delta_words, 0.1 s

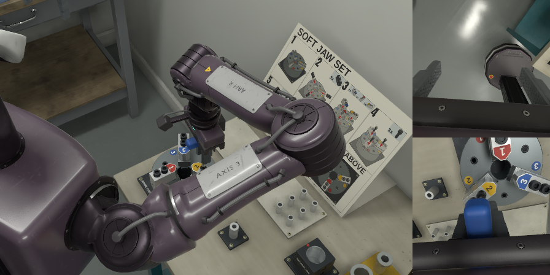R 3 927 704, 0 100 0, -43 0 90, 19. L -379 759 1021, 0 100 0, 86 0 -51, 110. Base. Camera 1973, 1 78 63, 100 -1 0

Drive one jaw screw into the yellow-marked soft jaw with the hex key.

R left 1 cw 29 close 19 L right 0 B500500500
